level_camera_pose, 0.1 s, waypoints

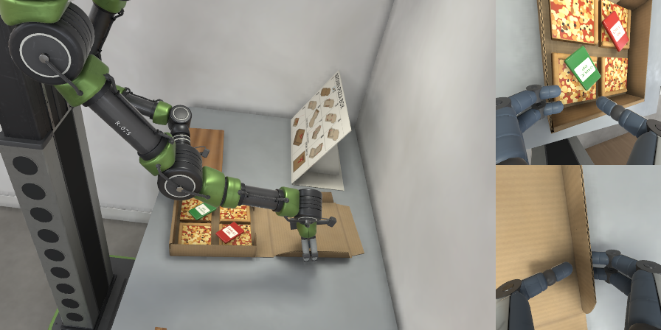R 274 988 785, 21 96 -19, 1 -20 -98, 18, tips 0 -16 126, 12 20 129, -12 18 129. L -96 939 970, 27 86 -43, -8 -42 -90, 44, tips 0 32 130, 12 -31 131, -12 -27 129. Base. Camera 1828, 6 64 76, 100 -9 0
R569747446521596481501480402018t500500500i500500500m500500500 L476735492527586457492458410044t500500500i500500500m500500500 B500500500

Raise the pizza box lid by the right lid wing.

R568747446521596480501480402010t500504500i500494499m500495499 L476736492526586455491456411052t500501500i500501500m500484506
